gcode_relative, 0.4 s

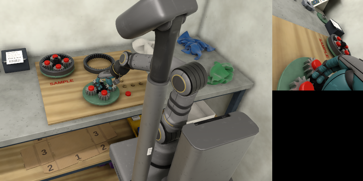R 380 148 86, 0 0 -100, 78 62 0, 33, tips 13 17 104, 20 62 105, 5 63 105. Base. Camera -464 419 814, 69 -35 -63, -38 -92 10

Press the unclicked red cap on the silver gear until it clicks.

G91 G1 X0.9 Y0.2 Z-11.1 A0.0 B0.0 C0.0 S31.2
M100 (index) 0.3 -1.1 0.1
